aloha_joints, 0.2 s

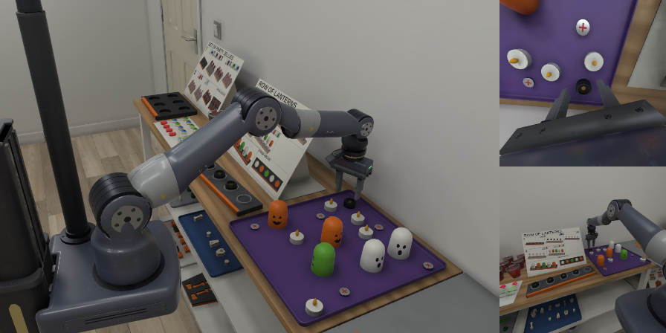R joints -13 69 32 1 77 -21, 708 147 66, 4 2 -100, -55 84 0, 54. Torso joints 518. Base. Camera 108 -792 738, 26 84 -48, 96 -28 2
[-0.218, 1.203, 0.556, 0.015, 1.341, -0.364, 0.49, 0.518, 0.000, 0.000, 0.000]

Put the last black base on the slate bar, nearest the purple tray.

[-0.224, 1.281, 0.427, 0.014, 1.382, -0.357, 0.49, 0.518, 0.000, 0.000, 0.000]
